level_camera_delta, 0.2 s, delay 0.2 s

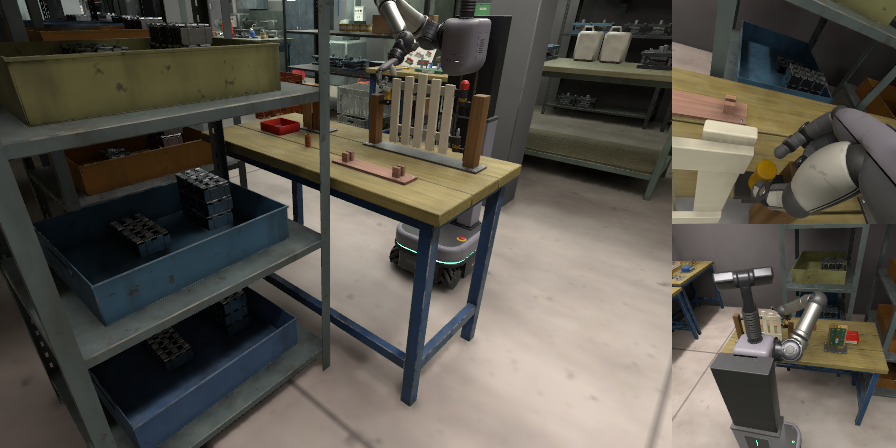R 194 251 1581, 13 91 -39, -96 1 -29, 16, tips 13 19 104, 12 59 105, 6 37 62, -8 34 55. Base. Camera 1273, 0 46 89, 100 -1 0

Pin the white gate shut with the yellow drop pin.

R488437540500500500501t500500500i500500500m500500500r500500500
